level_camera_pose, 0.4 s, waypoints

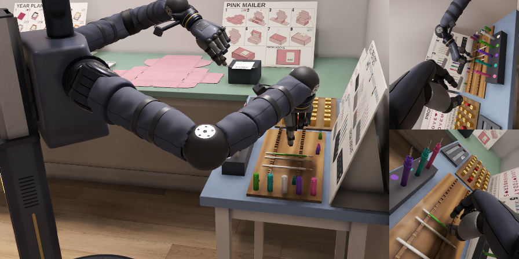R 232 548 1187, -1 100 1, 12 -1 99, 5, tips 15 33 125, 16 61 125, 6 44 74, -10 40 66, -21 39 60. L 61 389 1411, 49 87 0, -41 23 88, 9, tips 15 -30 124, 15 -63 125, 6 -44 74, -10 -40 66, -21 -39 60. Base. Camera 615, -2 39 92, 100 5 0
R558637547499600501512499599005t500500500i500500500m500500500r500500500l500500500 L515597603549587500459523588009t500500500i500500500m500500500r500500500l500500500 B500500500

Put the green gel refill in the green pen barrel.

R562642545470595508526500597005i499501500r500500499 Li500499500r500500499l501500499
